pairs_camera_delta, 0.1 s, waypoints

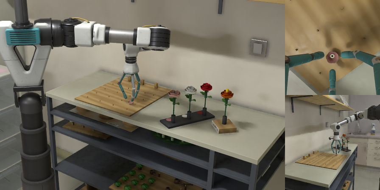R -63 14 2228, -1 92 38, 97 11 -24, 43, tips 0 -28 199, 24 14 200, -24 14 200. Base. Camera 927, 1 -92 -39

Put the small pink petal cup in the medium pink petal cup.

position x=+0 y=+6 z=+3 grip=+1 index index_x=+0 index_y=+0 index_z=+0 middle middle_x=+0 middle_y=+0 middle_z=+0 | base forward=+0 left=+0 turn_left=+0.0
